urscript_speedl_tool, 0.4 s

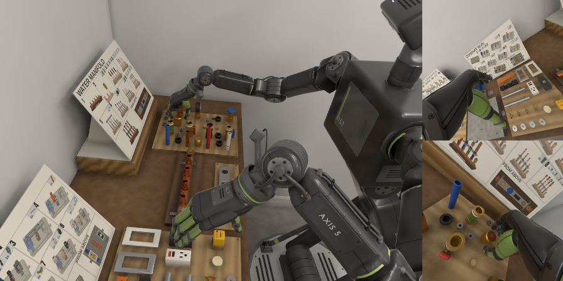R -81 783 1095, 1 100 0, -100 1 -1, 29, tips 15 16 125, 15 77 125, 6 43 74, -10 40 66, -21 39 60. L 36 522 356, 0 100 0, 100 0 8, 96, tips 15 12 123, 21 -106 124, 4 -106 125, -13 -107 122, -28 -104 102. Base. Camera 1635, 5 64 77, 100 -8 0

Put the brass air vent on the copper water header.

speedl(in_tool([0.000, 0.001, 0.015, -0.01, 0.00, 0.00]), a=5) # right
rq_move(182) # right
set_thumb([0.001, 0.005, 0.001]) # right
set_index([0.000, -0.004, 0.000]) # right
set_middle([0.000, 0.000, 0.000]) # right
set_ring([0.000, 0.000, 0.000]) # right
set_little([0.000, 0.000, 0.000]) # right
speedl(in_tool([0.000, 0.000, 0.000, 0.00, 0.00, 0.00]), a=5) # left
rq_move(0) # left
set_thumb([0.000, 0.000, 0.000]) # left
set_index([0.000, 0.000, 0.000]) # left
set_middle([0.000, 0.000, 0.000]) # left
set_ring([0.000, 0.000, 0.000]) # left
set_little([0.000, 0.000, 0.000]) # left
set_base([0.000, 0.000, 0.000])
